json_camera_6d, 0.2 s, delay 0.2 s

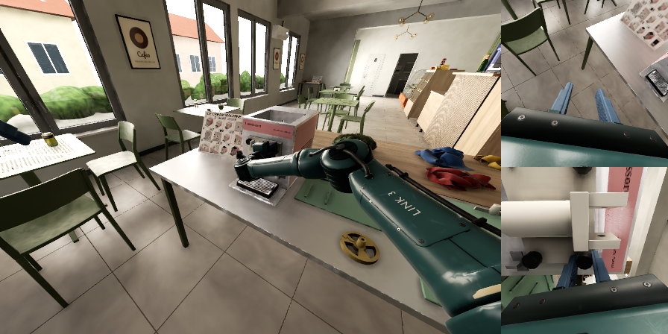R 100 -78 694, 56 -42 72, -18 -90 -39, 27. L -471 -53 319, -13 35 93, 98 -10 18, 43. Base. Camera 527, 0 -86 -50
{"right": {"position": [0.100, -0.078, 0.694], "rotation": [-0.809, -0.091, 0.580, -0.176, -0.905, -0.388], "gripper": 0.027}, "left": {"position": [-0.471, -0.053, 0.319], "rotation": [-0.152, -0.932, 0.330, 0.980, -0.097, 0.176], "gripper": 0.043}, "base": [0.000, 0.000, 0.000]}

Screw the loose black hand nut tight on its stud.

{"right": {"position": [0.099, -0.078, 0.695], "rotation": [-0.615, -0.788, 0.015, 0.557, -0.448, -0.700], "gripper": 0.000}, "left": {"position": [-0.471, -0.053, 0.319], "rotation": [-0.152, -0.932, 0.330, 0.980, -0.098, 0.176], "gripper": 0.043}, "base": [0.000, 0.000, 0.000]}
